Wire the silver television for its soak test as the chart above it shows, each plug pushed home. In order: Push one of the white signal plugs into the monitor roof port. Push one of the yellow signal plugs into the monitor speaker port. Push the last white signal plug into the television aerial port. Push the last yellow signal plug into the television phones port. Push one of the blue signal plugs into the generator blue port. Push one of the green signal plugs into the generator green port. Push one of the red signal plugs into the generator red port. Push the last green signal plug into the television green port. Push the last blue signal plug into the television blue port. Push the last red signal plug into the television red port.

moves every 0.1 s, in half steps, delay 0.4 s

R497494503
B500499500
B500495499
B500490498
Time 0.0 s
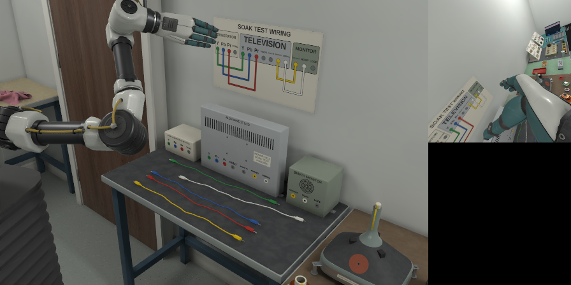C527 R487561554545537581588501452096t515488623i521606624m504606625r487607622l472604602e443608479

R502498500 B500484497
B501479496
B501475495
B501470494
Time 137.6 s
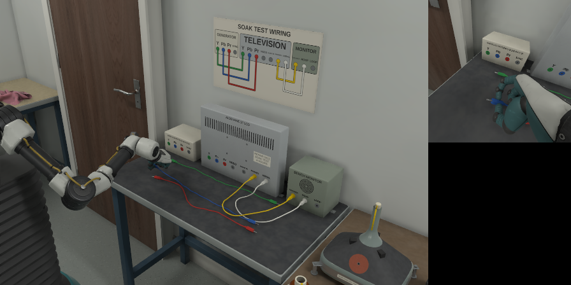C527 R435722634470590531567497574000t517534606i525554608m506545562r490543556l478542550e384693538

R460480534496538501500t504517489i501484489
R460480534496540499500t504519487i503482487
R460480534496540499500t504522485i504481486
R460480534496538499500t504524483i505479484
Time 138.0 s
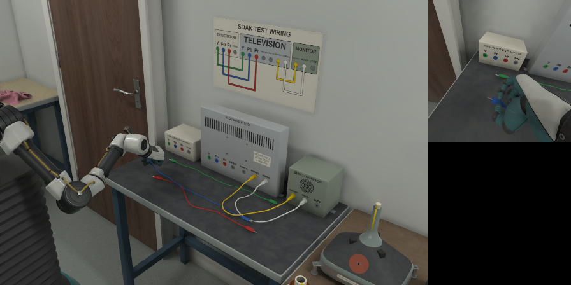C527 R429719640478591535582498558001t519534606i520555608m506545563r490543556l478542551e375704547

R460482534496536499500
R462484531496534501500i505480485
R468486524498528502500
R478488516498518500500t502522484i504481486l501500500
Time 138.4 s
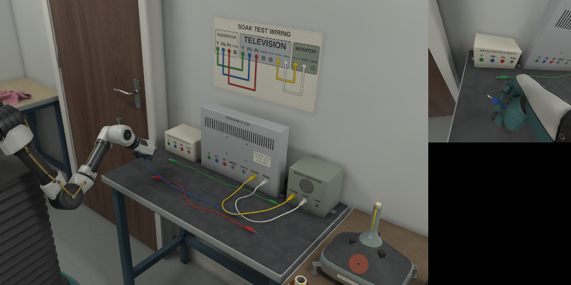C527 R421716647488592538595499532001t521534607i519555607m506545563r489543556l478542551e358713569

R488492508498510500500t502518487i504485490m500501499r500501499l500500499
Rt501514491i502489493m500501498r500501498
Rt501511493i502491495
Rm500499500l501500500
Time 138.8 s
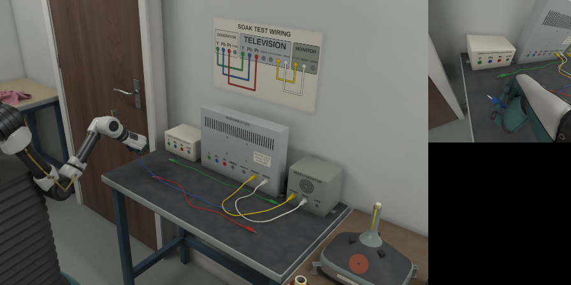C527 R415713653496592538599501510000t521534607i519555607m506545563r489543556l478542551e345713584

Rm500500501r500500501
hold
hold
B501501500
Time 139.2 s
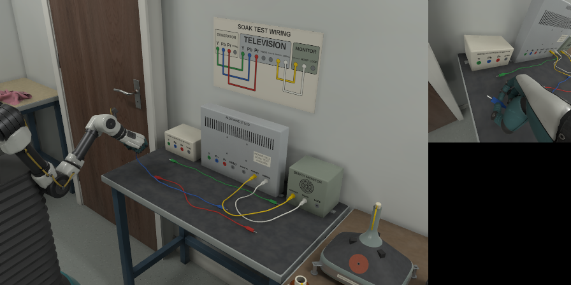C527 R414713653497593537600501508001t521535606i520555608m506546561r490544555l477542550e344713586

B506508500
B514520500
B522532501
B526537501
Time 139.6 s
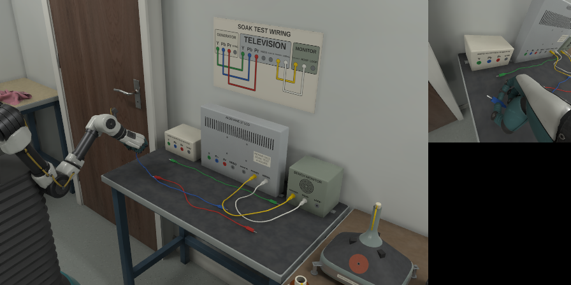C527 R414713653497593537600501508001t521535606i520555608m506546562r490544556l478542550e344713586

B524534501
B516522500
hold
hold
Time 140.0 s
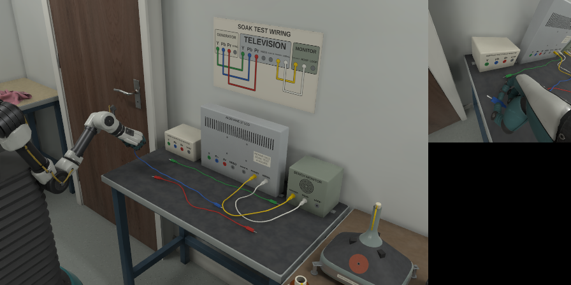C527 R410713663497593538600500508001t521535606i520555608m506546562r490544556l478542550e340713595

hold
hold
hold
hold
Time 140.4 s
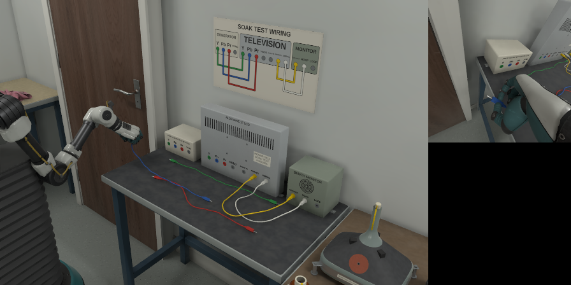C527 R406713673497593537600500508001t521535606i520555608m506546562r490544556l478542550e337713605

hold
hold
hold
hold
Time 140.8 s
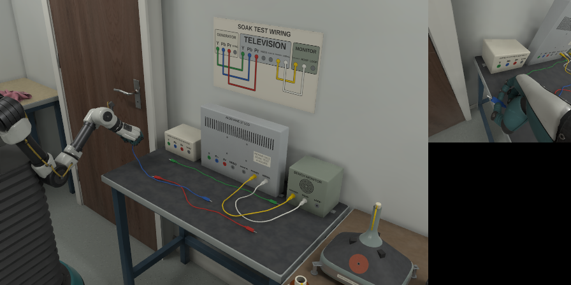C527 R406713673497593537600500508001t521535606i520555608m506546562r490544556l478542550e336713605

hold
R487502503500502500500
R479506503500504500500
R485506501498514502500
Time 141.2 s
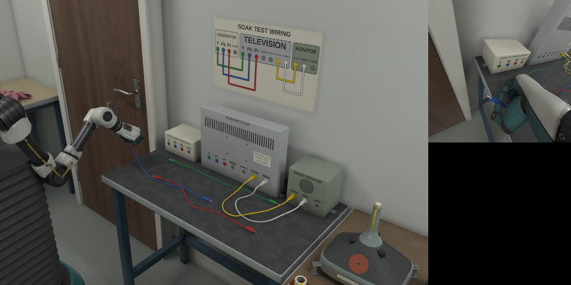C527 R406713672497593537600501508001t521535606i520555608m506546562r490544556l478542550e336713605

R503500497495522503500
R526494494495530505500
R543492491494536507500
R552488489494538507500
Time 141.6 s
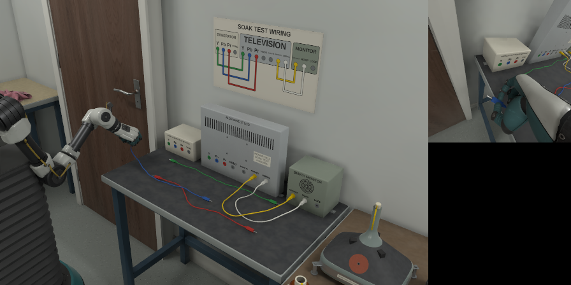C527 R404714673498593537600501503001t521535606i520555608m506546562r490544556l478542550e333713607

R550488489492538506500
R547490482492540506500
R540496476492540506500t502510494i501490493
R534504467492538506500
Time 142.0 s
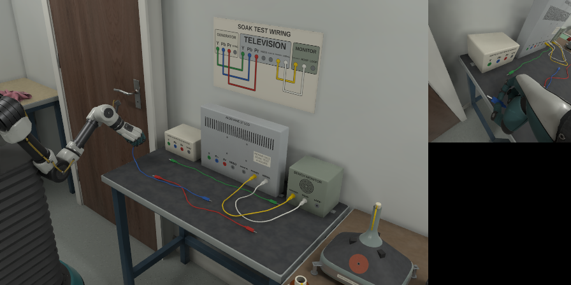C527 R411714672501594534598505483001t521535606i520555608m506546562r490544556l478542550e337711610

R527510461494538507500
R526512457494538507500i497488491
R526514457492538506500
R527516463492536506500
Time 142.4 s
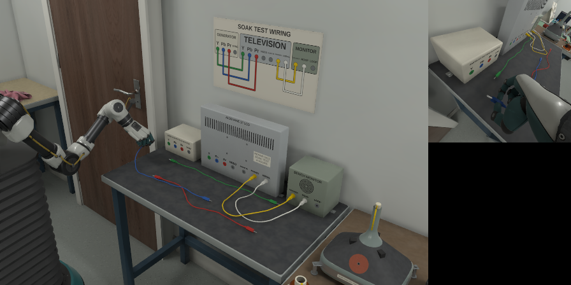C527 R422714666505596527588509452001t521534606i524555608m506546562r490544556l478542550e348705615

R526518473495532505500i501489494
R527522488495528503500i501491495
R527526500495524503500
R521520505497516503500
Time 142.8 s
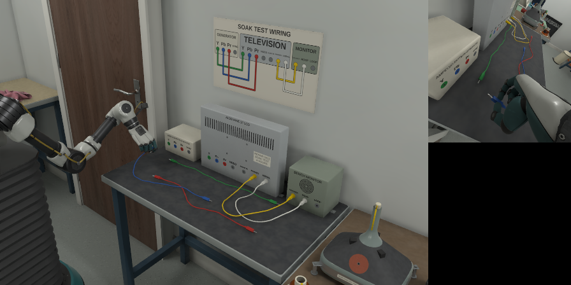C527 R428718657507598521571510430001t522534606i519555607m506546562r490544556l478542550e354702614

R515512505500510502500
R505504503
R500498500500502500500
hold
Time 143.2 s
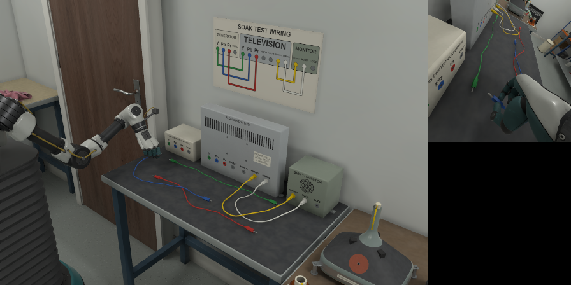C527 R433723656508598517558509419001t522534606i519555608m506546562r490544556l478542550e358699616

hold
R503496507498492500500
R509494514496484499500
R514492520494480499500
R516490522494478499500
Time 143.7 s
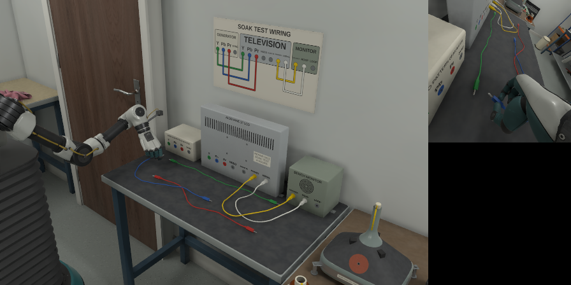C527 R435724657507598516555510417001t522534606i519555608m506546562r490544556l478542550e360697618

R516490522492476498500
R516492520492474500500
R518492520494476501500
R518492520494476499500
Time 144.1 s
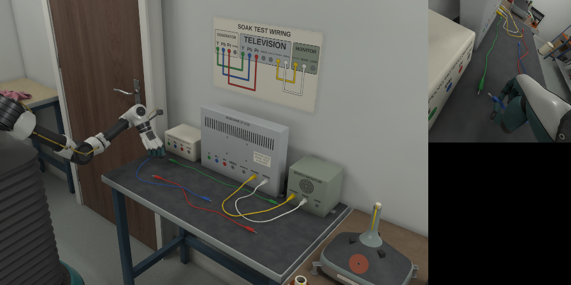C527 R437724660506599514564507424001t522534606i519555608m506546562r490544556l478542550e360694620

R516490522494476499500
R516492522492476498500
R514490520494478499500
R511492515496482499500
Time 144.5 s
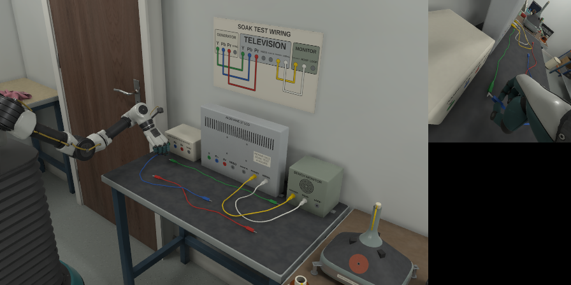C527 R441723663503599510575504434001t522534606i519555608m506546562r490544556l478542550e362692622

R506494508498490500500
hold
hold
hold
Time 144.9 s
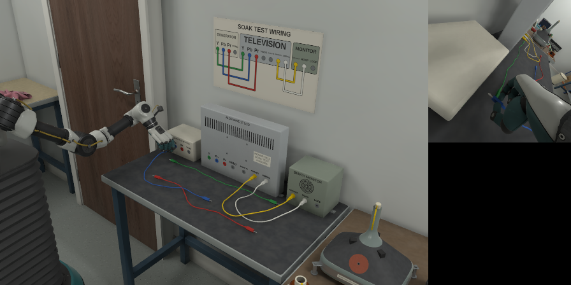C527 R445722668503600505585500448001t522534606i519555608m506546562r490544556l478542550e363689625

R503496505t500510494i502491495
R508496512
R511494515
R509496514
R508496512
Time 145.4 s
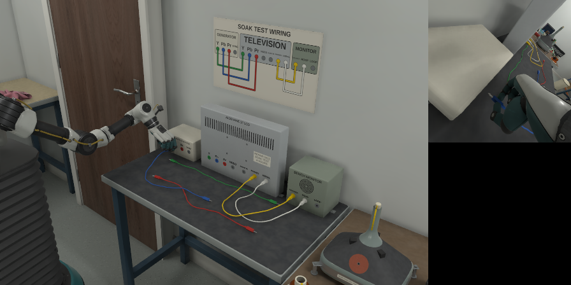C527 R446722669503600505588500452001t522534606i519555608m506546562r490544556l478542550e364687625

R504496509
R503494507t500512493i501489493m500499501l500500501
Rt501514492i502486491
Rt502516490i502484488
